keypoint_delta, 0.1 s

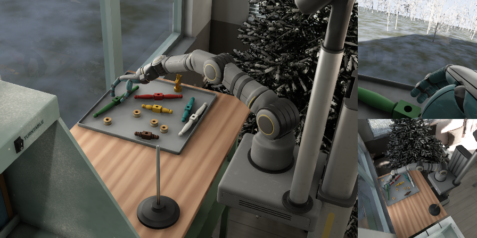R -212 1117 1620, -44 80 -41, -80 -14 59, 35, tips 13 16 104, 18 63 105, 4 63 105. Base. Camera 1149, 1 60 80, 100 -2 0

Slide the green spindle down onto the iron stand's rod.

R497514497493500505508502494t500503500i500497500m500497500
